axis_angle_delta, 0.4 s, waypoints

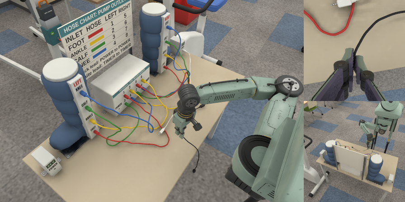R 511 -126 92, 0 0 -100, -22 -97 0, 2. Base. Camera 323 381 913, 37 -54 -76, -81 -58 2

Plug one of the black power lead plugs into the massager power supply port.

position: 0.3 16.1 3.2; rotation: -0.08 -0.99 0.09 1.0; gripper: 0.0
